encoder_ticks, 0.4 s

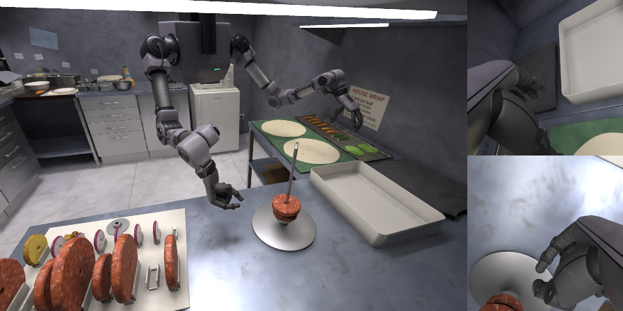R joints 25 8 89 29 -92 135, 618 -245 117, 61 68 -40, -25 -31 -92, 0, tips 16 36 123, 21 58 123, 5 44 73, -11 40 65, -27 38 59. L joints 28 27 95 26 -86 2, 592 425 207, 0 0 -100, -100 0 0, 96, tips 15 12 123, 26 -105 124, 5 -106 125, -16 -106 122, -40 -102 103. Torso joints 573. Base. Camera 1020 -592 590, -67 55 -50, 63 78 1
2327,2141,3056,2381,1003,3589,0,16,36,123,21,58,123,5,44,73,-11,40,65,-27,38,59,2364,2350,3133,2348,1075,2076,96,15,12,123,26,-105,124,5,-106,125,-16,-106,122,-40,-102,103,573,0,0,2048

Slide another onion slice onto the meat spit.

2302,2117,3109,2160,906,3599,8,15,31,124,22,63,125,5,44,75,-11,40,67,-27,38,59,2364,2350,3134,2347,1074,2076,96,15,12,123,26,-105,124,5,-106,125,-16,-106,122,-40,-102,103,573,0,0,2048
